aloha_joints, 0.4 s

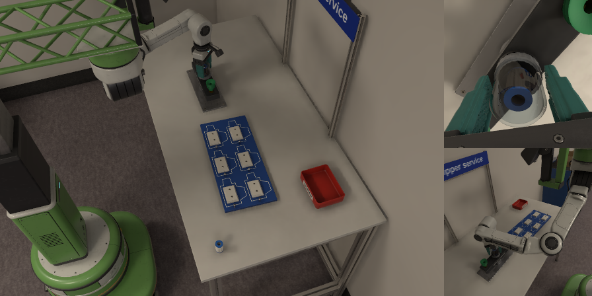R joints -97 59 78 83 -58 -96 -121, 653 399 112, 0 0 -100, -65 -76 0, 60. Torso joints 552. Base. Camera 395 -985 1348, 14 60 -79, 96 -27 -4
[-1.685, 1.034, 1.366, 1.450, -1.009, -1.678, -2.111, 0.63, 0.552, 0.000, 0.000, 0.000]

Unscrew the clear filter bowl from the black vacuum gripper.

[-1.689, 1.127, 1.482, 1.435, -1.120, -1.591, -1.205, 0.63, 0.551, 0.000, 0.000, 0.000]
